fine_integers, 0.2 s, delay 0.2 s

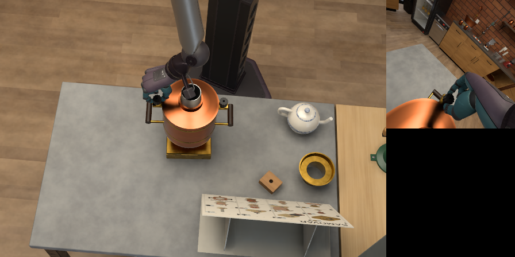R 531 2 1061, 1 0 -100, 55 -84 0, 11, tips 13 27 124, 16 61 125, 6 44 67, -10 41 59, -21 40 53. Base. Camera 1236 417 2571, -40 -16 -90, -44 90 3
53083,210,106103,-30116,-8938,-189,1089,1328,2652,12432,1582,6119,12515,634,4364,6666,-982,4051,5875,-2115,3954,5311,0,0,0

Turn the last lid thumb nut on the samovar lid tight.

52753,316,106135,-30675,7089,4,0,1830,4487,11924,1779,4815,12117,639,4467,6303,-986,4099,5659,-2106,4035,5177,-8,-3,0
